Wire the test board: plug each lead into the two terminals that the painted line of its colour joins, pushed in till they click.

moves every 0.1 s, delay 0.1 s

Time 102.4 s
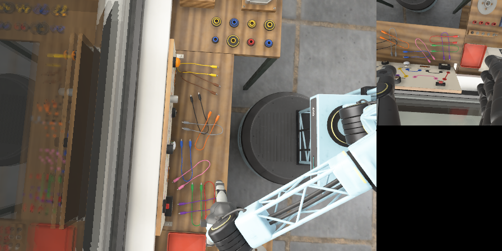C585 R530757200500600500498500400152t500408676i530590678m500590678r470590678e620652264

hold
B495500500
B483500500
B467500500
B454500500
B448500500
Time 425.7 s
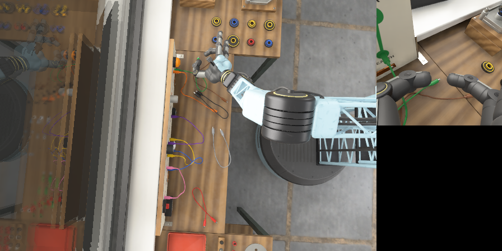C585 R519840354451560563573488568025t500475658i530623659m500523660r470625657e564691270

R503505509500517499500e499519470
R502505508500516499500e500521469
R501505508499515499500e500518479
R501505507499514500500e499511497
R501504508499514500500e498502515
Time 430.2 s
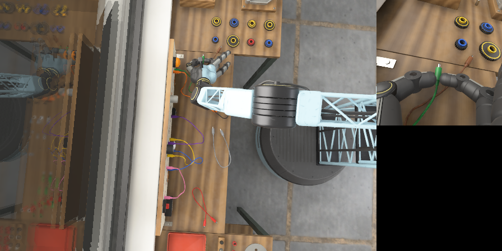C585 R522860357504565576599489504005t500483658i530612667m500511660r470610668e562710280

R503490499500496501500i500501500m500487493r500493504
R505480497501490501500t500509495i500502499m500486492r500494504
R507472494501487502500i500502499m500485491r500493504
R508469493500486502500i500499501r500494503
R507472495500486502500e505481455
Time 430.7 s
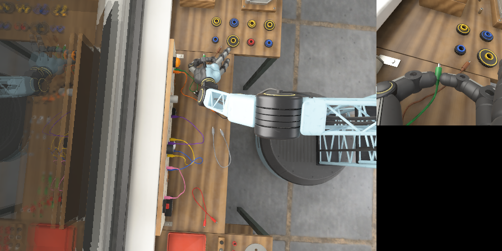C585 R524853355494565576598491516004t500483658i530611668m500511660r470601673e562702271

R506476496501487502500i500498501r500496501e507490450
R505479496501488501500
R503483497500489501500
R501487499500489502500i500496502r500500501e501475521
R498490499500488502500t500511494i500495503m500482489e500474539
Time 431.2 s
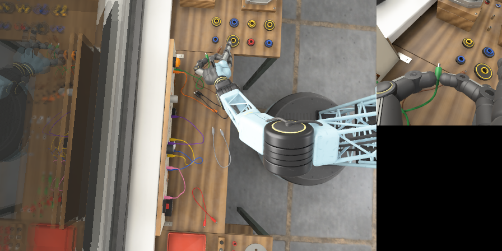C585 R526840353474564572592493539004t500483658i530608670m500511660r470595676e565694254

R495491497499486502500t500513493i500495503m500480487e501476541
R495492498499485502500t500514492i500496502m500479486e502481537
R495493498499484503500i500498501m500478485r500501499e503484534
R494493498498484503500t500515491m500477485r500503498e503487532
R494492498498484502500m500477484r500505497e504487533
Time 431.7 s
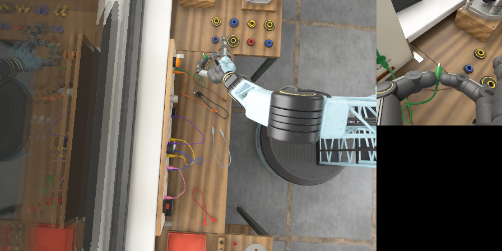C585 R524835352455563563580497560004t500484659i530601674m500511661r470595676e566683272

R494492498499485502500m500476483e505487534
R495492498498485503500t500516490i500500499m500475483e505491532
R495492499498484503500m500475482
R494492499498484502500t500516489i500499500m500474481
R494492499498484502500
